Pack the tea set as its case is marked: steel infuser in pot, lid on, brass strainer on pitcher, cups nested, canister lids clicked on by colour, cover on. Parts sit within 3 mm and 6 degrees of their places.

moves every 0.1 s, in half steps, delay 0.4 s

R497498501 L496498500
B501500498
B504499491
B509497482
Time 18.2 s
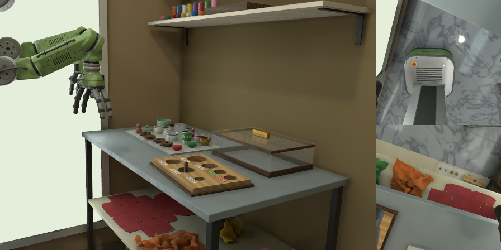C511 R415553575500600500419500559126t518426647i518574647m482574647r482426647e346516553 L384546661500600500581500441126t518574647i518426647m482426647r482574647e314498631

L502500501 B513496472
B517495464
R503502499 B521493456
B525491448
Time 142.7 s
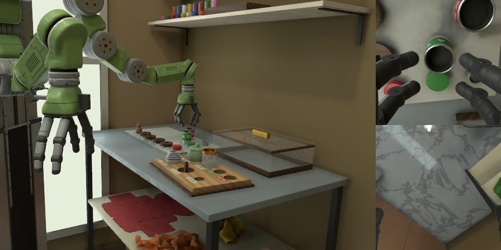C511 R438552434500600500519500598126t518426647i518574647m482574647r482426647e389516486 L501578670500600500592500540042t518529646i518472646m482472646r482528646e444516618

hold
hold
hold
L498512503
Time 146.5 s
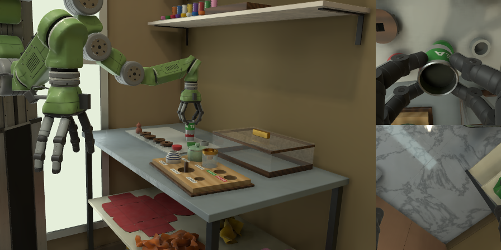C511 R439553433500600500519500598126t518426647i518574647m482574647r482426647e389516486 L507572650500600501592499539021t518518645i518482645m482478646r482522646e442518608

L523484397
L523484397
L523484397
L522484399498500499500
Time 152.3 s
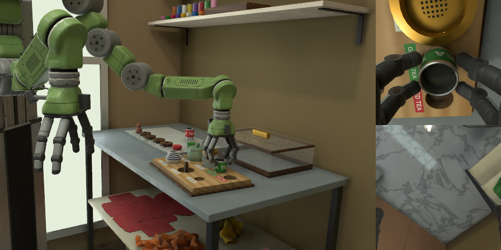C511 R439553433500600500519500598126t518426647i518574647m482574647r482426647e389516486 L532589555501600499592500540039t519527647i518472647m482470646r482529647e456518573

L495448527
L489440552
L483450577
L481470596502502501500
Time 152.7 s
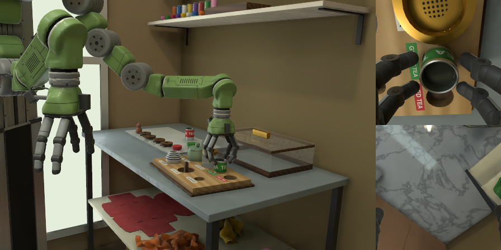C511 R439553433500600500519500598126t518426647i518574647m482574647r482426647e389516486 L532587555501600499592500539042t519529646i518471647m482471646r482529647e456518573

L480486605
L480494605502500501500
L480496605
L480496605
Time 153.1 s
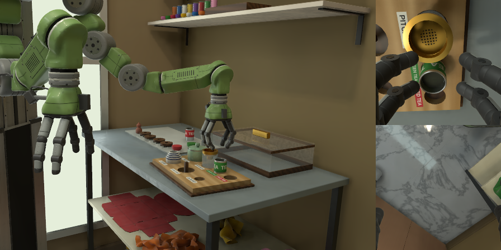C511 R439553433500600500519500598126t518426647i518574647m482574647r482426647e389516486 L529575571502600499592499539042t519529646i518471647m482471646r482529647e451520580

L478498604503500502500
L478498604504500500500
L478498604
L480496605
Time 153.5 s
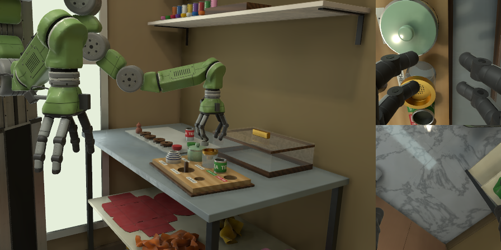C511 R439553433500600500519500598126t518426647i518574647m482574647r482426647e389516486 L525574590502600499592499539042t519529646i518471647m482471646r482529647e448521586

L481496603
L481496603
L479498602503500499500
L479498602504500500500
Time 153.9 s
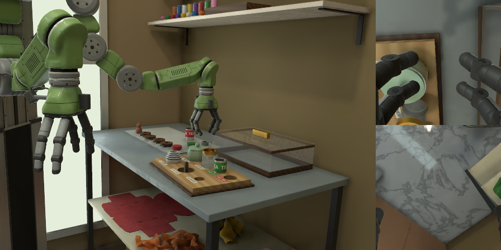C511 R439553433500600500519500598126t518426647i518574647m482574647r482426647e389516486 L520574616501600500592499539042t519529646i518471647m482471646r482529647e445521596

L478496604
L478494604
L479496602
L479498602
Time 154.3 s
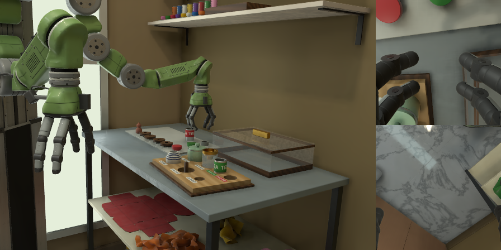C511 R439553433500600500519500598126t518426647i518574647m482574647r482426647e389516486 L516574636501600501592499539042t519529646i518471647m482471646r482529647e445520602

L479498602503500499500
L479500602
L480506598
L482510587503500499500
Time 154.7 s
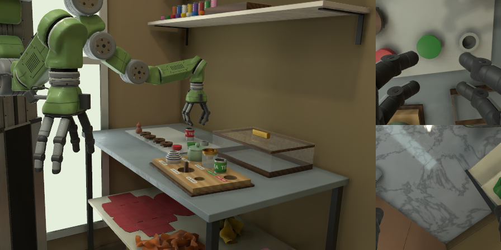C511 R439553433500600500519500598126t518426647i518574647m482574647r482426647e389516486 L511574661501600501592499539042t519529646i518471647m482471646r482529647e448515615

L486514562
L491516534
L495512511
hold
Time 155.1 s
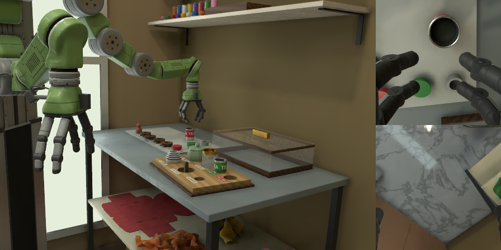C511 R439552434500600500519500598126t518426647i518574647m482574647r482426647e389516486 L506575682501600502592499539042t519529646i518471647m482471646r482529647e450507628

hold
hold
hold
hold
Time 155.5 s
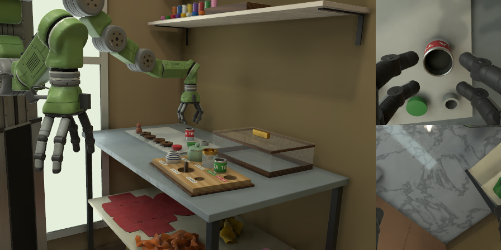C511 R439552434500600500519500598126t518426647i518574647m482574647r482426647e389516486 L505578687501600502592498539042t519529646i518471647m482471646r482529647e451505631

hold
L498496496
hold
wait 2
L497510501502500501500
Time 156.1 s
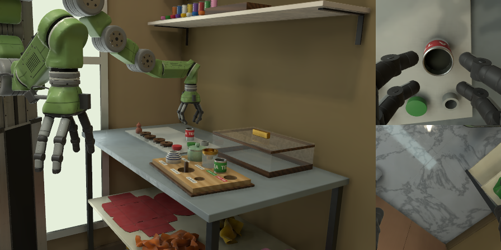C511 R439552434500600500519500598126t518426647i518574647m482574647r482426647e389516486 L506578687501600503592498539042t519529646i518471647m482471646r482529647e451505631

L497524501
L498534499
L499538497
L498532499
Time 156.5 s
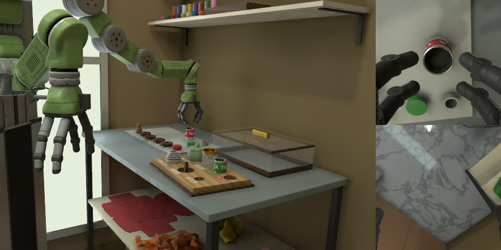C511 R439553433500600500519500598126t518426647i518574647m482574647r482426647e389516486 L506578687501600503592498539042t519529646i518471647m482471646r482529647e451506630

L497522498
L497510498
hold
hold
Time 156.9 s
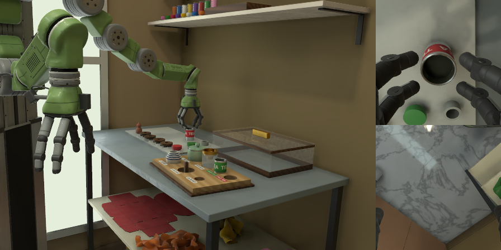C511 R439552434500600500519500598126t518426647i518574647m482574647r482426647e389516486 L506585687500600503592499539042t519529646i518471647m482471646r482529647e452505631

Lt500498500i500503500m500502500r500497500
L498498499t500496500i500505500m500505500r500495500
Li500505500r500495500
Lt500496500i500505500m500505500r500495500
